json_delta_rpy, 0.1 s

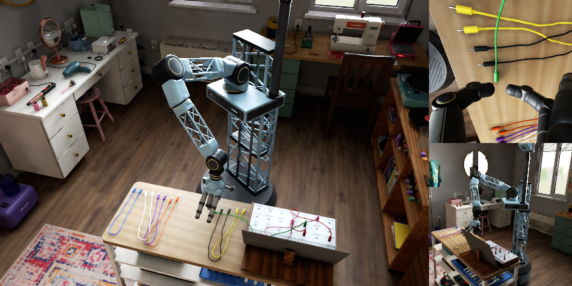R 509 401 66, 12 7 -99, 87 47 14, 20, tips 0 -23 158, 30 122 159, 0 21 160, -30 124 157. Base. Camera 1189 1318 1410, -46 -62 -63, -80 60 0

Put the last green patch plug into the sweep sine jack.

{"arm": {"position": {"x": -0.3, "y": 0.3, "z": -4.7}, "rotation": {"roll": 0.8, "pitch": 0.6, "yaw": 0.5}}}
